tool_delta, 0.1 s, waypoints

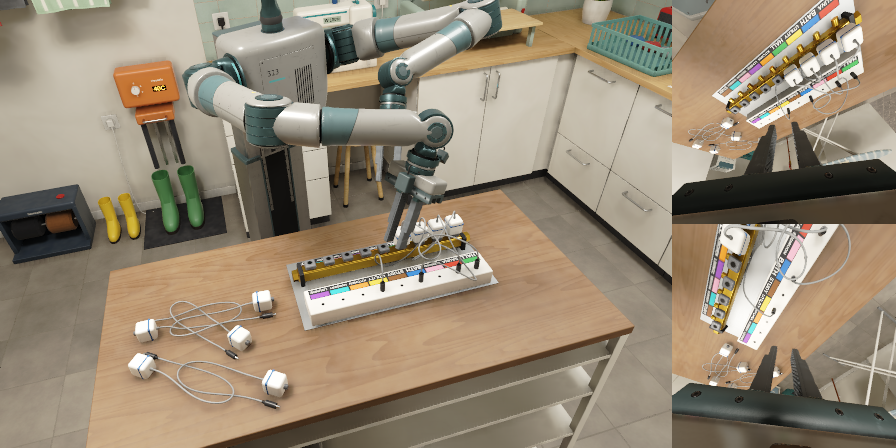R 97 707 835, -30 92 -25, 63 0 -77, 26. L 94 677 1044, -12 82 -56, 97 -1 -23, 29. Base. Camera 949, -3 62 79, 100 5 0

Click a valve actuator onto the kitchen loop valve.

R505503499500499500500 L503506500501500499500 B494487478
